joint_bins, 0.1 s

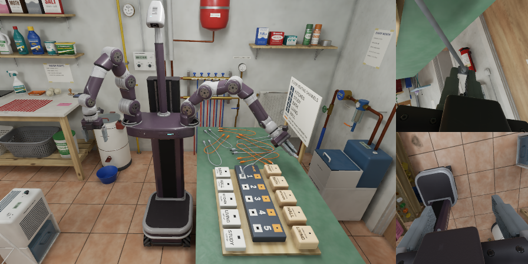R joints 31 0 11 130 0 39 -31, 285 -323 195, 0 0 -100, 0 -100 0, 94. L joints 72 41 20 80 130 22 5, 315 765 144, 51 64 -58, -49 77 41, 15. Torso joints 776. Base. Camera 1330 242 823, -88 0 -48, -1 100 1

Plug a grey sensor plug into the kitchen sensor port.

128 128 128 128 128 127 128 255 118 113 148 125 165 120 78 0 129 128 128 128
